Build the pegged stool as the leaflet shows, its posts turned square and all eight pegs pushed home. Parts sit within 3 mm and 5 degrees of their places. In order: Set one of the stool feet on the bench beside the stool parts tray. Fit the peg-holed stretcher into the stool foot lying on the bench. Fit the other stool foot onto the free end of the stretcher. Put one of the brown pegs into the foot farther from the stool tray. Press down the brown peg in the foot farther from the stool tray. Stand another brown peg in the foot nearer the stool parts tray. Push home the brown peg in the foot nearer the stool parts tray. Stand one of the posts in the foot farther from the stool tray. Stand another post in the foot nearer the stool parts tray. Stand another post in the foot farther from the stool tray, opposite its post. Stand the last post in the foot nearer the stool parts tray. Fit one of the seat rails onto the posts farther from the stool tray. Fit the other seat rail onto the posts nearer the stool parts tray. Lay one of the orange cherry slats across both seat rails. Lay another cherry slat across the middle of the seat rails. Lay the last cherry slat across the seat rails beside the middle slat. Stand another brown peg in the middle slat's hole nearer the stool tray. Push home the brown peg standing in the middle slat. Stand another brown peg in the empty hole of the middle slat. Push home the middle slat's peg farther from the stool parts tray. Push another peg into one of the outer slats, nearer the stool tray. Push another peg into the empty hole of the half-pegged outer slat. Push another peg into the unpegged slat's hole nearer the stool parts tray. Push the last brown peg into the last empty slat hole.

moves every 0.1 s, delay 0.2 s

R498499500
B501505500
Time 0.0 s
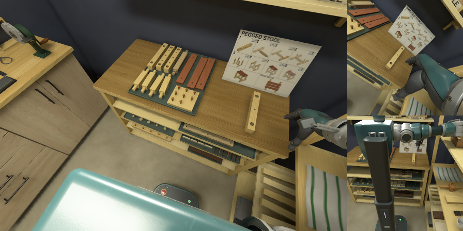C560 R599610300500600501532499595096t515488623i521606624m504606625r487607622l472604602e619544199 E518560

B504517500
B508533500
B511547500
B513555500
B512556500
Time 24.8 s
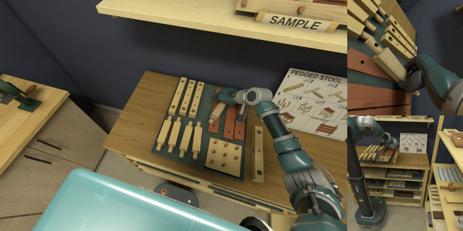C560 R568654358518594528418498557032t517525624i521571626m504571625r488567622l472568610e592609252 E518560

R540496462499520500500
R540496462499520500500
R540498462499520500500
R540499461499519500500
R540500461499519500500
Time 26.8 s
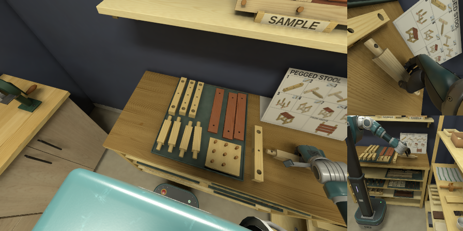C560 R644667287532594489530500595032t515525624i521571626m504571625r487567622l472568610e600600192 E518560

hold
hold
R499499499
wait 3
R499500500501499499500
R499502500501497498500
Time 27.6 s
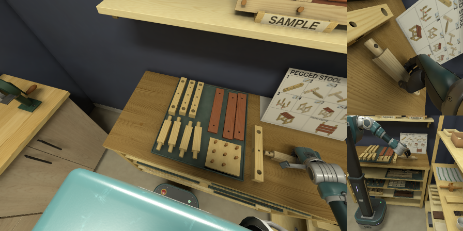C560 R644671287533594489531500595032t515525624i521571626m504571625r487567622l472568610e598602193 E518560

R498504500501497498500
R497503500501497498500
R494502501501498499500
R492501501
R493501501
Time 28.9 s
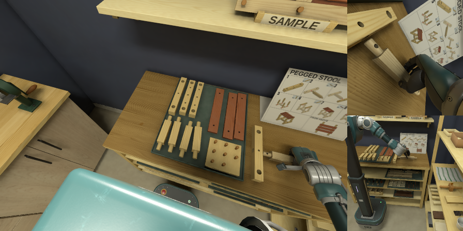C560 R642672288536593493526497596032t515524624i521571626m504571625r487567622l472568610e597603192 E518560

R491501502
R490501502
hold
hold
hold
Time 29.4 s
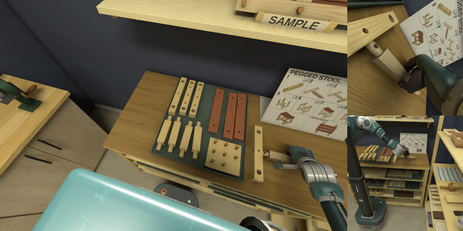C560 R639672290536593493526497596032t515524624i521571626m504571625r487567622l472568610e596605192 E518560

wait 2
R496501499
R494501499500501500500
R492501500
R490501501
R489501502
R489501502
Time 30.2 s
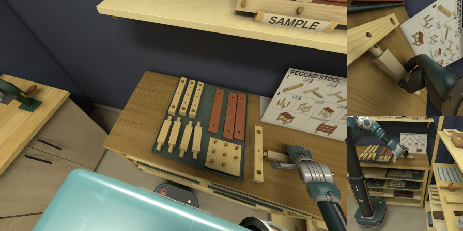C560 R638672290536593493527497596032t515524624i521571626m504571625r487567622l472568610e594606192 E518560

R490501502
R490501502
R490501502
R490501502
hold
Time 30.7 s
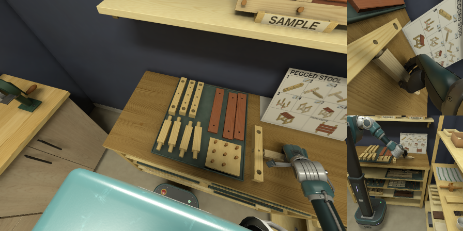C560 R634672291536593493527497596032t515524624i521571626m504571625r487567622l472568610e593608192 E518560

hold
R497501500
hold
Rt503536486m500488495
hold
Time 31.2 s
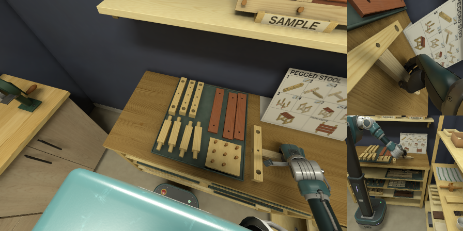C560 R632672292536593493527497596032t515524624i521571626m504571625r487567622l472568610e592609193 E518560

hold
R499499500
hold
hold
hold
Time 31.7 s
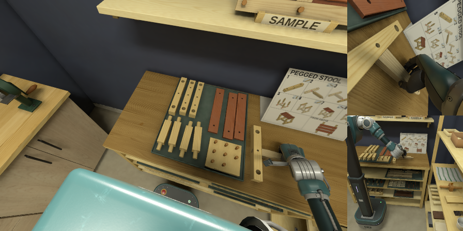C560 R631672292536593492527497596032t515524624i521571626m504571625r488567622l472568610e592609193 E518560

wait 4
Rt501527492i499484496m500491497r501496499
Rt500508498i500495499m500497499r500499500
Rt500499500i500501500m500501500r500501500l500501500
Rt500499500i500502500m500502500r500502500l500502500
Rt500499500i500502500m500502500r500503500l500503500
Rt500499500i500502500m500502500r500503500l500503500
Rt500493500i500505500m500505500r500507500l500508500
Rt500494500i500504500l500508500
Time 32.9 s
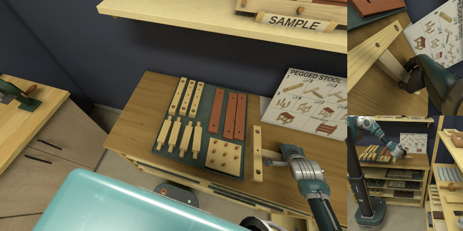C560 R631672292536593492527497596037t515521624i521573626m504573625r488569622l472569609e592609193 E518560

Rt500497500i500501500m500502500
Rm500498500
R498497500t500501500
R499490499t500501500
R499482499t500502500i500498500
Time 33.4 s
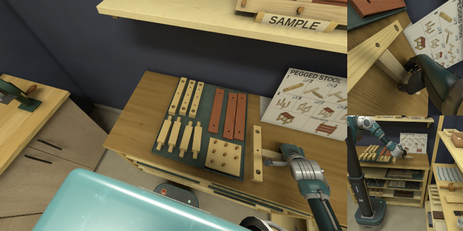C560 R631672292536593492527497596046t515516624i521577626m503577625r488576622l472578610e592609193 E518560

R499472500500501500500t500501500i500499500
R498468502501503500500
R496472508504508500500
R493481514506513501500
R492489519507516502500
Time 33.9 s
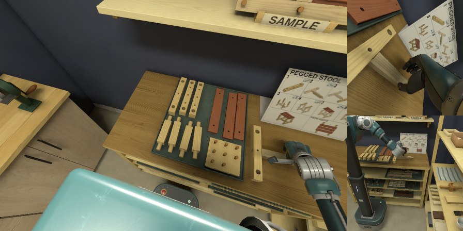C560 R631662292536593493529497596043t515518624i521575626m504575625r488576622l472578610e594606191 E518560

R492493521508517501500
R492497520508518501500
R492496519508518501500
R492495519508517501500
R492496519508517501500
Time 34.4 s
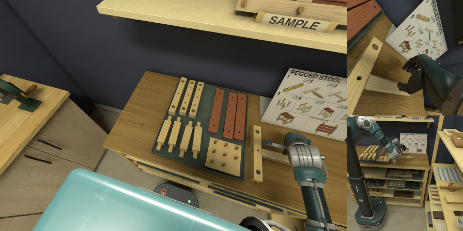C560 R628657301532595495553487584043t515518624i521575626m504575625r488576622l472578610e585618200 E518560

R492496519508517501500
R492496519508518501500e480515530
R492495519508518501500
R492496519508518502500
R492496519508517502500
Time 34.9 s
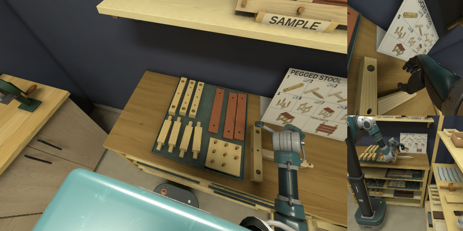C560 R625655311528596499576478562043t515518624i521575626m504575625r488576622l472578610e574628215 E518560

R492496519508517501500
R492495519508517501500
R491496519508517501500
R492496518508517501500e492498528
R492496516507515501500e501495523
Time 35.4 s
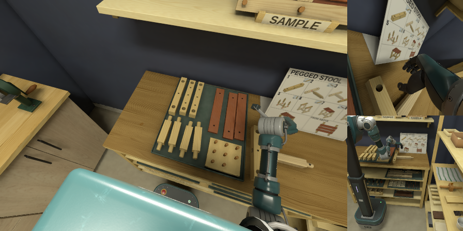C560 R621653320526597504591474533043t515518624i521575626m504575625r488576622l472578610e564632231 E518560

R495496512506512501500e506494517
R496497508504508501500e504496513
R497499504502504500500e503498507
hold
hold
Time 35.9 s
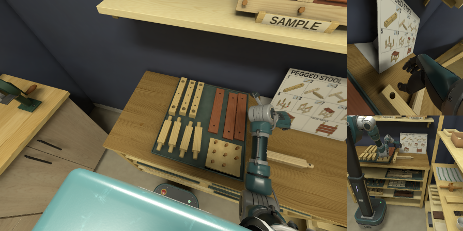C560 R618652328525596509596474508043t515518624i521575626m504575625r488576622l472578610e562631241 E518560

R499499499500500500500
B500503501
B500510504
B500521508
B501533512
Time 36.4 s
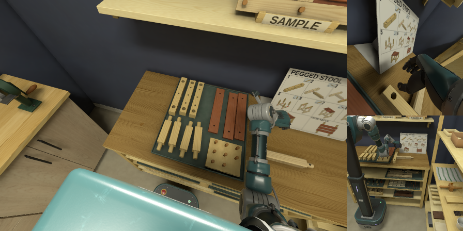C560 R618652328525596509596474506043t515518624i521575626m504575625r488576622l472578610e562631242 E518560

B501544515
B501552518
B500559521
B500564523
B500569525
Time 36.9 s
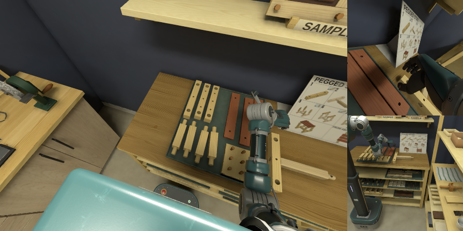C560 R617652329526596509596474506043t515518624i521575626m504575625r488576622l472578610e565631241 E518560

B500571526
B500572526
B500570525
B501567524
B501562522
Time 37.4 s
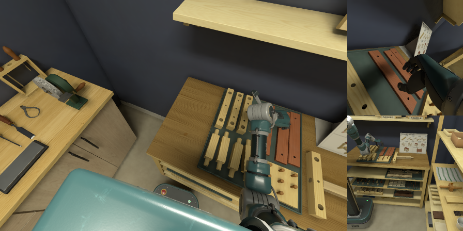C560 R618652328526596509596474506043t515518624i521575626m504575625r488576622l472578610e566631240 E518560

B501556520
B500548517
B500539514
B500528510
B500517506
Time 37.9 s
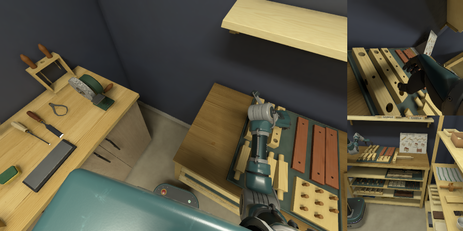C560 R619652328526596509596474506043t515518624i521575626m504575625r488576622l472578610e566631240 E518560

B500507503
hold
hold
hold
hold
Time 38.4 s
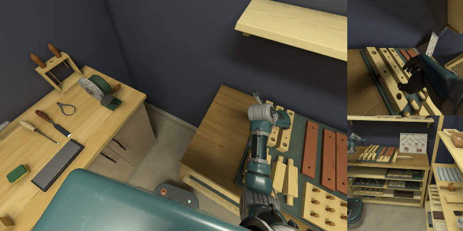C560 R619652328526596509596474506043t515518624i521575626m504575625r488576622l472578610e563631242 E518560

hold
hold
hold
hold
E498500
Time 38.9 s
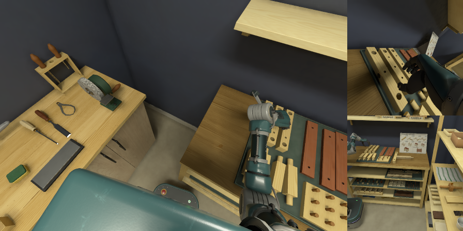C560 R618652328526596509596474506043t515518624i521575626m504575625r488576622l472578610e563631242 E518560

E484497
E459492
E427486
E394480
E366475
E345472
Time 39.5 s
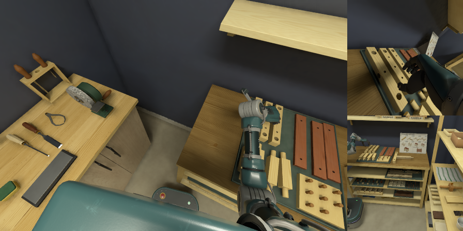C558 R606652342524596512595474518043t515518624i521575626m504575625r488576622l472578610e561631249 E511558

E334469
E332469
E339470
E356473
E381478
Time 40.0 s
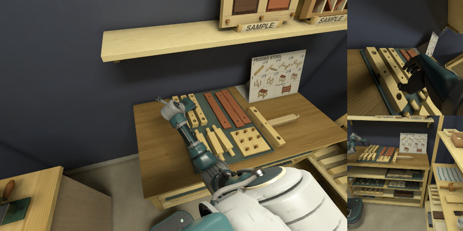C551 R503655384509596525557474578043t515518624i521575626m504575625r488576622l472578610e533633285 E468550

E413484
hold
hold
hold
hold
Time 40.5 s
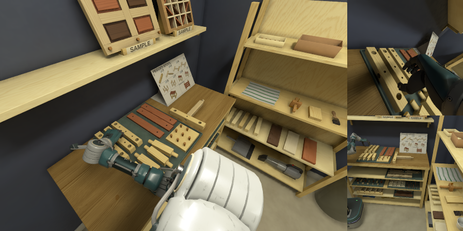C544 R417657358494596526504474596043t515518624i521575626m504575625r488576622l472578610e497636294 E434544

hold
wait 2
R499500499499503500500e495498503
R498500499497506500500e490496506
R496500500495510501500e484493508
R495500501494513501500e479492506
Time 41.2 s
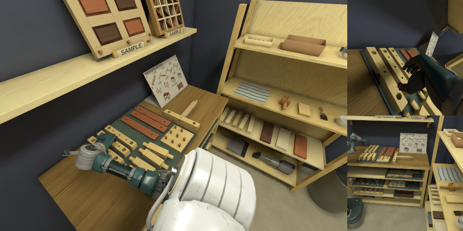C544 R413657356493596526502474597043t515518624i521575626m504575625r488576622l472578610e495636294 E432544

R495501501494515501500e476490507
R495501500493516500500e475488508
R495501501493516500500e474487506
R495501501492516501500e472487502
R495501501493517501500e472487500
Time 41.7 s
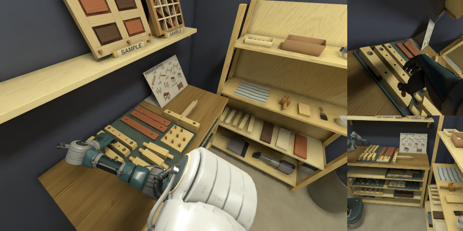C544 R410658356497598517523484596043t515518624i521575626m504575625r488576622l472578610e485631298 E432544

R495501501493516501500
R495503501493515500500
R496506501494514501500
R498511499496510500500
R500514499498505500500
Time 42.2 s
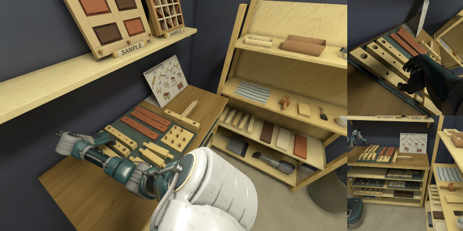C544 R407659356499600504549497587043t515518624i521575626m504575625r488576622l472578610e472625298 E432544

R501510499
hold
hold
hold
hold
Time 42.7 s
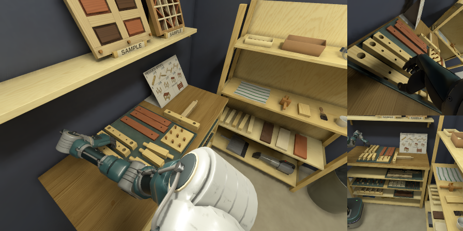C544 R407664356499600500557500582043t515518624i521575626m504575625r488576622l472578610e469623297 E432544

R501507498499501500500
R502514497
R502518497499501499500
R501516498
R501513499
R501511499
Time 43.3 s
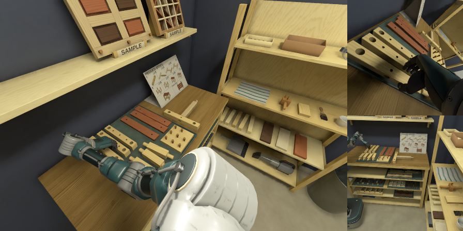C544 R407670356500600499558501582043t515518624i521575626m504575625r488576622l472578610e468623297 E432544

R501510499
R501509499
R501506498499500500500m501500500
R501506498t500503500i500496500m501498501r500497500l500499500
Rt500505500i500493500m501496501r500495500l500496500
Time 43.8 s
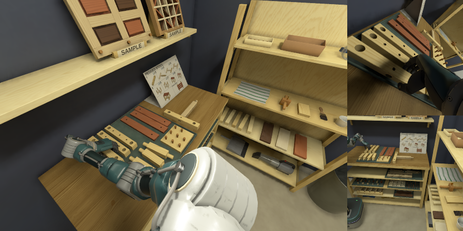C544 R407674357500600500558500581042t515518624i521575626m503575625r488576622l472578610e467623297 E432544

Rr500495500
Rt500505500i500500499m500502500r500495500l500496500
Rt501515497i500492498m500497499r500494500l500493500
Rt503530490i499483495m500492497
Rt504541483i499476492m500489496r500493498
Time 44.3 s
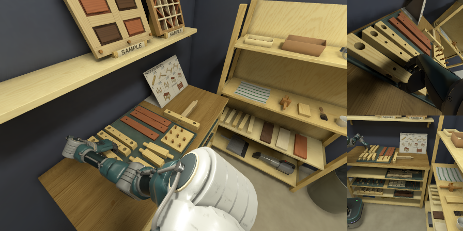C544 R407676356500600498558501581036t515521625i521571626m504572625r488571622l472573610e467622297 E432544

Rm500490497r500492498
Ri499475492m500489497l500498500
hold
hold
hold
